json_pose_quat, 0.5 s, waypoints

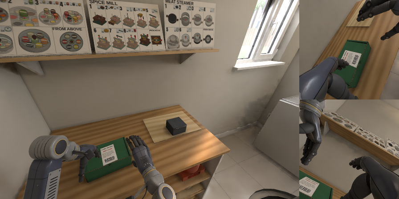R 502 -70 184, 84 22 -50, 50 4 86, 96, tips 15 -12 123, 21 105 124, 4 106 126, -12 107 122, -28 103 103. L 497 114 168, -13 7 -99, -87 48 15, 96, tips 15 12 123, 21 -106 124, 4 -106 125, -12 -107 122, -28 -104 102. Base. Camera 119 -30 674, 83 -29 -48, -33 -94 0
{"right": {"position": [0.502, -0.070, 0.184], "rotation": [0.289, 0.559, 0.662, 0.408], "gripper": 0.096, "thumb": [0.015, -0.012, 0.123], "index": [0.021, 0.105, 0.124], "middle": [0.004, 0.106, 0.126], "ring": [-0.012, 0.107, 0.122], "little": [-0.028, 0.103, 0.103]}, "left": {"position": [0.497, 0.114, 0.168], "rotation": [0.038, 0.507, -0.859, -0.063], "gripper": 0.096, "thumb": [0.015, 0.012, 0.123], "index": [0.021, -0.106, 0.124], "middle": [0.004, -0.106, 0.125], "ring": [-0.012, -0.107, 0.122], "little": [-0.028, -0.104, 0.102]}, "base": [0.000, 0.000, 0.000]}

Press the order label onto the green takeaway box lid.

{"right": {"position": [0.502, -0.071, 0.184], "index": [0.021, 0.106, 0.124], "middle": [0.004, 0.107, 0.126], "little": [-0.028, 0.104, 0.102]}, "left": {"position": [0.502, 0.070, 0.105], "rotation": [-0.013, 0.539, -0.837, -0.093], "index": [0.021, -0.105, 0.125], "middle": [0.004, -0.105, 0.125], "ring": [-0.012, -0.107, 0.121]}}
